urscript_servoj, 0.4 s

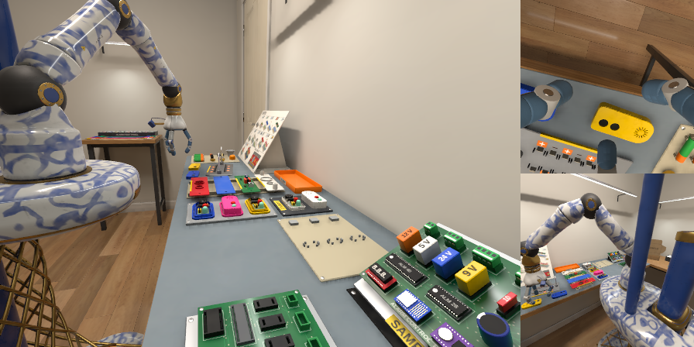R joints -63 39 1 92 -1 49 -12, 288 458 91, 1 1 -100, 24 97 1, 64, tips 0 -40 146, 35 20 147, -35 20 147. Torso joints 577. Base. Camera 401 -608 265, 23 94 -26, 97 -23 2
servoj([-1.1006, 0.6818, 0.0128, 1.6002, -0.0134, 0.8496, -0.2074])
rq_move(140)
set_thumb([0.000, -0.040, 0.146])
set_index([0.035, 0.020, 0.147])
set_middle([-0.035, 0.020, 0.147])
set_torso([0.577])
set_base([0.000, 0.000, 0.0000])

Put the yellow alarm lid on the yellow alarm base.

servoj([-1.0459, 0.7914, 0.0307, 1.4188, -0.0295, 0.9222, -0.3056])
set_index([0.034, 0.020, 0.147])
set_base([0.000, 0.000, 0.0001])
